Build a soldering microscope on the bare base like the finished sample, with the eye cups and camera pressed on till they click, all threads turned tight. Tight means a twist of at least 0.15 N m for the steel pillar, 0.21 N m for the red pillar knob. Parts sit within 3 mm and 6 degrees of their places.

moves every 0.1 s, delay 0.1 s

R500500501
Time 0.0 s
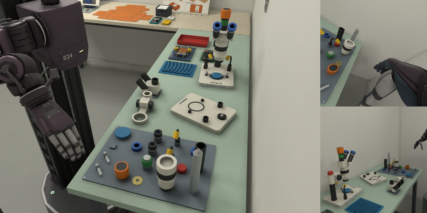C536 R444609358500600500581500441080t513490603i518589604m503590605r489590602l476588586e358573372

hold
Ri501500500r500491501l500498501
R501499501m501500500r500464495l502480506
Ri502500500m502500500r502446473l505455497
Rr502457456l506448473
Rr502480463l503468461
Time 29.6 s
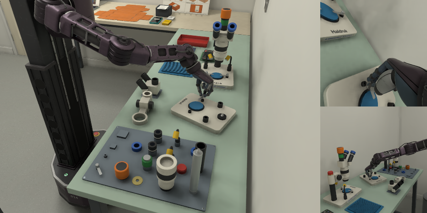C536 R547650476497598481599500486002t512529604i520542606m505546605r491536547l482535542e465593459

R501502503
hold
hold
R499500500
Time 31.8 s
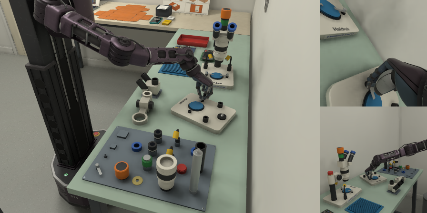C536 R548654477497598481599500486002t512529604i520542606m505545604r491536547l482535542e466595461

R500499501
hold
hold
hold
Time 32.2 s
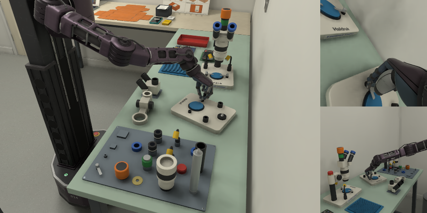C536 R548654477497598481599501486002t512529604i520542606m505545604r491536547l482535542e466595461

hold
R500500501
R500501501
R500502501
R499503501
R499504501t504517494i499495498m500494498
R500500501
hold
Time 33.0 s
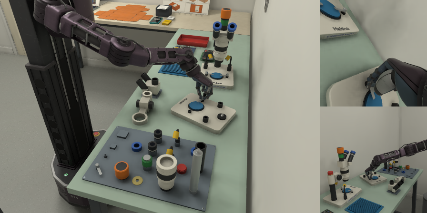C536 R547654477497598481599500486002t513529604i520542605m505545605r491536547l482535542e465595461

hold
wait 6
Rt502509497i499498499m500497498
Rt500499500i500501500m500499500
Rt500498500i500502501m500502500
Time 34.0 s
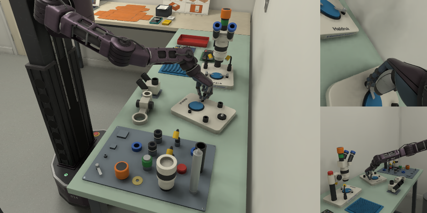C536 R548654477497598481599500486002t513529604i521542605m505545605r491536547l482535542e465595461

Rt500497500i501504501m500505500
Rt501492500i500515501m500511500r500500501l500500501
Rt500490500i500519500m500511500r501497503l500499504
Rt500495500i500513499m500507500r500499504
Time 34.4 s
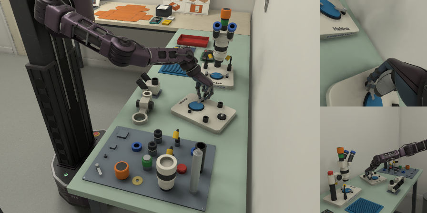C536 R548654477497598481599501486012t513524605i521546607m505551605r491536547l482535543e466595461

Rt500501500i499505499r500499503
Rr500500505l501498503
Rt500503500l501499503
Rr500500504
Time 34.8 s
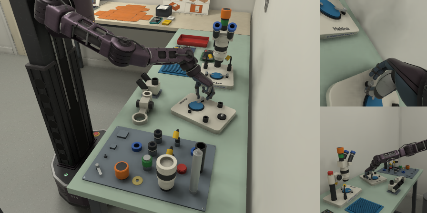C536 R548654477497598481599501486025t513520605i520558606m505558605r492534551l482533547e465595461

hold
R500497501r500500501l500500501
R499493501
R499489499
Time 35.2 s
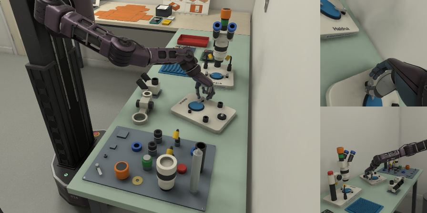C536 R548654477497598481599501486024t513521605i520558606m505558605r492534555l482533549e466595461

R499486496
R498487493
R498492493
R498496495
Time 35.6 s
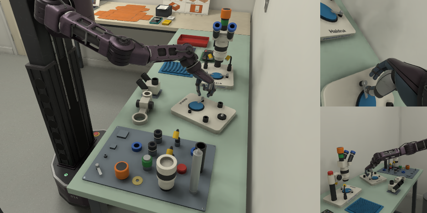C536 R547649475497598481599500486024t513521605i520558606m505558605r492534555l482532550e465593458

R499498498
hold
hold
hold
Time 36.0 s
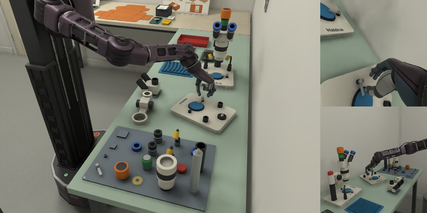C536 R547648473497598481599500486024t513521605i520558606m505558605r492534555l482532550e465592457

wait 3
R500502502499500497500t500488500i500511500m500511500
R500505503499499494500i500512500m500512500
R499508504498498489500
R499509505498497486500
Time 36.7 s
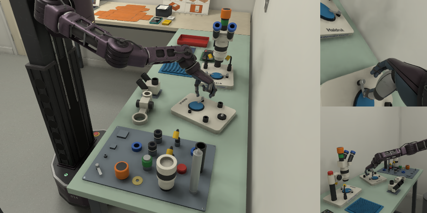C536 R548650474503598480599494487043t513512605i520567606m505567605r492534555l482532550e464593456

R501509504498498487500
R502507502499498490500
R503504500
R502501499
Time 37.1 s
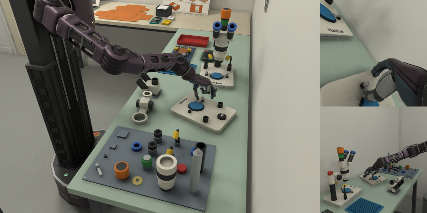C536 R549653474520596478597478490047t513510605i520569606m505570605r492534555l482532550e460599454

R501499500
hold
hold
R498498501
